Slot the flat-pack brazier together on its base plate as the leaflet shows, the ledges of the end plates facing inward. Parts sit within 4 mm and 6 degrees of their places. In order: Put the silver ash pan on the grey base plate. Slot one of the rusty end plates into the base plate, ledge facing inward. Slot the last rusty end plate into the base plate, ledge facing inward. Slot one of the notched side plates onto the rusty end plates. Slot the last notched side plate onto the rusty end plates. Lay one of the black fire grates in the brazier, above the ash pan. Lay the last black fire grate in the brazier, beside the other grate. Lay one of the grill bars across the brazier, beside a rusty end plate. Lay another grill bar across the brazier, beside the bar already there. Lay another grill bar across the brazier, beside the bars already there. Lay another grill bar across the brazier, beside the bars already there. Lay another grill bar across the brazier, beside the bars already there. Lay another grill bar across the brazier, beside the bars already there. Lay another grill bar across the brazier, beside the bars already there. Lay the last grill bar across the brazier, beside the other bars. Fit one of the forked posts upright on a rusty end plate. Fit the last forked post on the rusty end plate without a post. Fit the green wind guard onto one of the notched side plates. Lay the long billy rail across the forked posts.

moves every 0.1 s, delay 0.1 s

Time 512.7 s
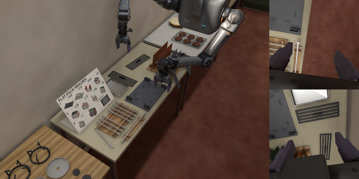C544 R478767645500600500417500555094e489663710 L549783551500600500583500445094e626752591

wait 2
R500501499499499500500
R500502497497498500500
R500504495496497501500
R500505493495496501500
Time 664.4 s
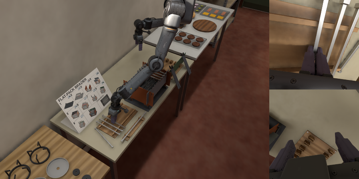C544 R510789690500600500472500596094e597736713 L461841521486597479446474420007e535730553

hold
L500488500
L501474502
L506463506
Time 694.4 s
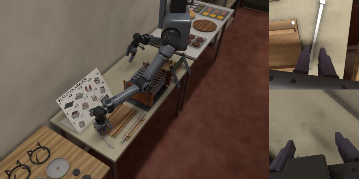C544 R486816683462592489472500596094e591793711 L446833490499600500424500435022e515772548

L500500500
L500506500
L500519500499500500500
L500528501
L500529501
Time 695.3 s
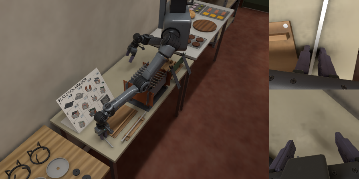C544 R487816683462592489472500596094e591793711 L446846490500600499424499435022e513770548

hold
L500500500500500500478
hold
hold
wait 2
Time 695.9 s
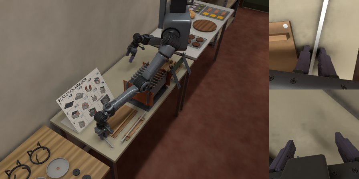C544 R487817683462592489472500596094e591793711 L446846490500600499424499435022e513770548

hold
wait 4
R500499500 L500499500
R500495500e500495501 L500495500e500495501
R500489500e500488501 L500488500e500488500
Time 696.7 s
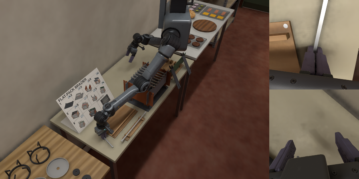C544 R487816683462592489472500596094e591793711 L446846490500600499424499435007e513770548

R500483500e500482500 L499482500e500482500
R500479500e499480499 L500478499e500481500
R500476500e498481499 L500475500e501481501
R500476500e498481499 L500476500e501482501
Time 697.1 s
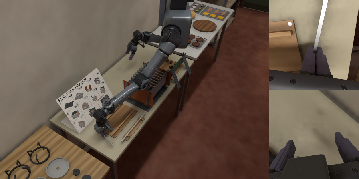C544 R487809683462592489472500596094e591786711 L446838490499600499424499435007e513763548

R499480500e499481500 L500480500e500481500
R499482499e500481500 L500482500e500480500
R500481499e500480500 L500480500e500480500
R500480500e500480500 L500479500e500480500
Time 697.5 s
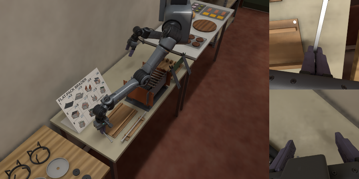C544 R487799683462592489472500596094e590778711 L446829490500600499424499435007e513755548

R500480500e500480500 L500480500e500480500
R500480500e500480500 L500480500e500480500
R500481500e500480500 L500480500e500480500
R500482500e500480500 L500481500e500480500
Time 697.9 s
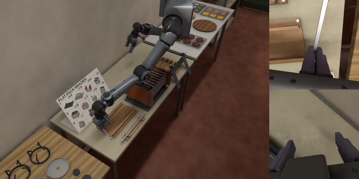C544 R487790683462592489472500596094e590769711 L446820490500600499424499435007e513746548

R500481500e500480500 L500481500e500480500
R500480500e500480500 L500480500e500480500
R500480500e500480500 L500479499e500480500
R500482500e500480501 L500482499e500480499
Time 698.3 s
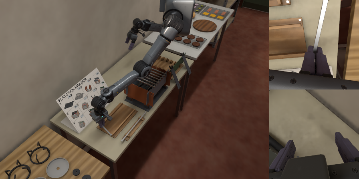C544 R487781683462592489472500596094e590760711 L446811490500600499424499435007e513737548

R500487500e501480502 L500487500e499479499
R500493500e501487502 L500492500e499486499
Re501496501 Le499495500
hold
